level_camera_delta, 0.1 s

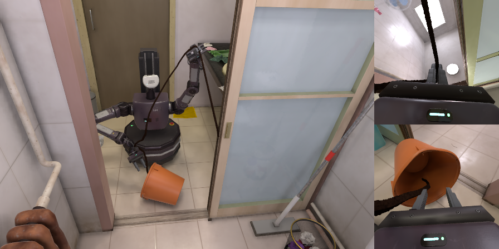R -289 1309 1314, 52 68 -52, -66 -7 -75, 48. L 75 383 1270, 5 -46 -89, 84 -47 29, 4. Camera 1556, 2 56 83, 100 -4 0

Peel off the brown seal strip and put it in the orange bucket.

R497490502512510489500 L496496503498501500496
